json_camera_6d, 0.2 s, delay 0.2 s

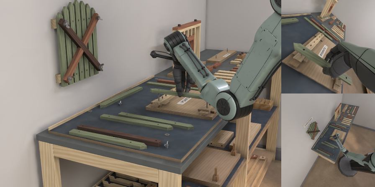R 176 -9 1644, 2 96 29, 47 -27 84, 24, tips 20 34 149, 30 76 150, 8 77 149, -14 52 68. Base. Camera 580, -2 -96 -29
{"arm": {"position": [0.176, -0.009, 1.644], "rotation": [-0.880, -0.121, 0.459, 0.475, -0.269, 0.838], "gripper": 0.024, "thumb": [0.020, 0.034, 0.149], "index": [0.030, 0.076, 0.150], "middle": [0.008, 0.077, 0.149], "ring": [-0.014, 0.052, 0.068]}, "base": [0.000, 0.000, 0.000]}

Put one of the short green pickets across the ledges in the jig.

{"arm": {"position": [0.176, -0.005, 1.645], "rotation": [-0.880, -0.121, 0.459, 0.474, -0.269, 0.838], "gripper": 0.009, "thumb": [0.022, 0.054, 0.143], "index": [0.030, 0.067, 0.147], "middle": [0.008, 0.068, 0.146], "ring": [-0.013, 0.052, 0.068]}, "base": [0.000, 0.000, 0.000]}
